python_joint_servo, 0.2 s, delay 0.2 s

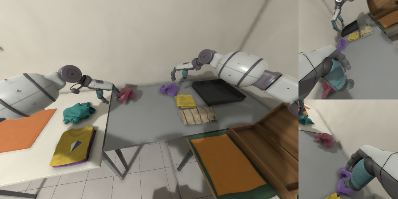R joints 99 60 -71 87 95 -50 -19, 840 -345 1006, 11 9 -99, 76 63 14, 33, tips 21 31 153, 30 84 155, 6 84 154. L joints 94 52 -69 101 97 -58 -30, 729 147 976, 4 -8 -100, -33 94 -9, 36, tips 21 -30 153, 30 -86 155, 6 -86 155. Torso joints 451. Base. Head -10 42. Camera 212 -15 1414, 73 -13 -67, -17 -98 0
right.servo_j([1.725, 1.049, -1.235, 1.517, 1.658, -0.880, -0.332])
right.gripper.move(0.033)
right.move_thumb(0.021, 0.031, 0.153)
right.move_index(0.030, 0.084, 0.155)
right.move_middle(0.006, 0.084, 0.154)
left.servo_j([1.644, 0.913, -1.196, 1.762, 1.693, -1.016, -0.518])
left.gripper.move(0.036)
left.move_thumb(0.021, -0.030, 0.153)
left.move_index(0.030, -0.086, 0.155)
left.move_middle(0.006, -0.086, 0.155)
torso.move(0.451)
base.move(0.000, 0.000, 0.000)
head.move(-0.175, 0.734)

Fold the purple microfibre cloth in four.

right.servo_j([1.704, 0.987, -1.241, 1.444, 1.596, -0.822, -0.283])
right.gripper.move(0.050)
right.move_thumb(0.021, 0.023, 0.153)
right.move_index(0.030, 0.093, 0.155)
right.move_middle(0.006, 0.093, 0.154)
head.move(-0.176, 0.735)
